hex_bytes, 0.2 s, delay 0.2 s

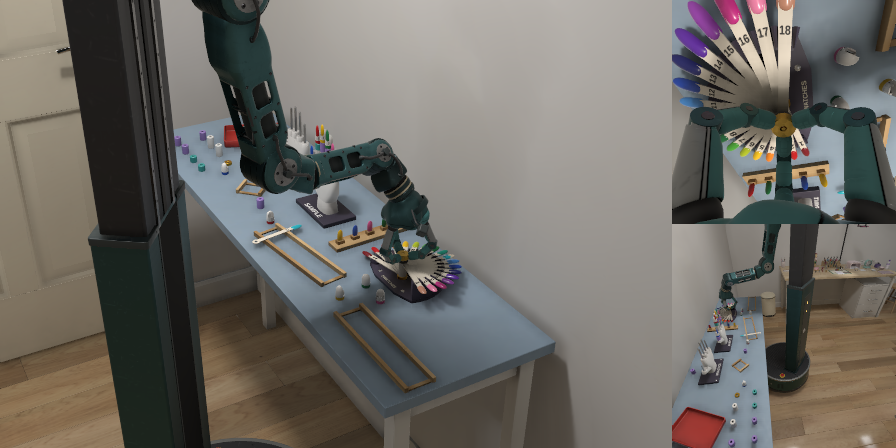R 134 1037 1626, -2 100 0, -98 -2 21, 20, tips 0 -19 136, 16 9 136, -15 9 136. Base. Camera 1870, 0 50 86, 100 1 0

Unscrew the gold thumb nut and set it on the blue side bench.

7FD7FE7FE8178046B1D5D8007EF80181080E8027EF80F803800800800
